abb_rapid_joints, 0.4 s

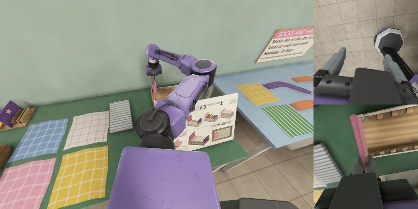R joints 76 132 93 87 -50 -101 62, 120 -737 191, 0 0 -100, -97 -25 0, 12. L joints 92 113 121 124 -1 -159 86, 270 472 351, 0 0 -100, 0 -100 0, 94. Torso joints 753. Base. Head -86 48. Camera 55 -77 688, 5 -67 -74, -100 -7 0
T_ROB_R: MoveAbsJ [76.4,131.7,93.3,87.2,-49.8,-100.5,61.6], vmax, fine, tool0;
T_ROB_R: g_MoveTo 11.7;
T_ROB_L: MoveAbsJ [92.0,113.2,120.7,124.3,-0.9,-159.4,85.6], vmax, fine, tool0;
T_ROB_L: g_MoveTo 94.0;
Set_torso [753.4];
Set_base [0.0,0.0,0.0];
Set_head [-86.0,48.0];

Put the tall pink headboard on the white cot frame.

T_ROB_R: MoveAbsJ [77.0,131.5,91.8,87.3,-50.9,-99.0,61.0], vmax, fine, tool0;
T_ROB_R: g_MoveTo 0.1;
T_ROB_L: MoveAbsJ [91.9,113.2,120.9,124.4,-0.8,-159.4,85.7], vmax, fine, tool0;
